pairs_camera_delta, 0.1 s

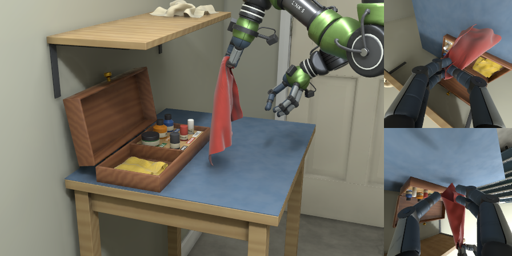R 247 -60 1453, -62 78 -10, 49 29 -82, 28, tips 0 -23 146, 12 22 146, -12 22 147. L 103 -175 1283, -24 57 78, -25 74 -62, 0, tips 0 3 144, 12 -2 146, -12 -2 146. Base. Camera 559, 0 -94 -33

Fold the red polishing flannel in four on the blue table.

R: position x=+0 y=+0 z=+0 grip=+1 thumb thumb_x=+0 thumb_y=+0 thumb_z=+0 index index_x=+0 index_y=+0 index_z=+0 middle middle_x=+0 middle_y=+0 middle_z=+0 | L: position x=-1 y=+1 z=+3 rotation rx=+3.5 ry=-6.9 rz=-3.0 thumb thumb_x=+0 thumb_y=-25 thumb_z=-16 index index_x=+0 index_y=+21 index_z=-13 middle middle_x=+0 middle_y=+23 middle_z=-13
